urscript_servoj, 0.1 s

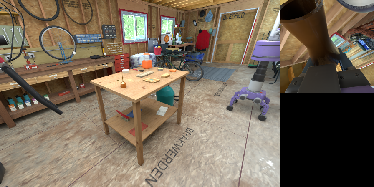R joints -4 33 -7 15 -35 -27 136, 726 367 1021, 60 79 13, -40 44 -81, 64. Torso joints 265. Base. Camera 25 -2607 1289, -67 61 -42, 69 72 -5
servoj([-0.0772, 0.5715, -0.1193, 0.2680, -0.6166, -0.4649, 2.3686])
rq_move(83)
set_torso([0.265])
set_base([0.000, 0.000, 0.0000])

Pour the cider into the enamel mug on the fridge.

servoj([-0.0755, 0.5726, -0.1189, 0.2676, -0.6167, -0.4679, 2.3722])
rq_move(109)
set_base([0.000, 0.000, -0.0001])
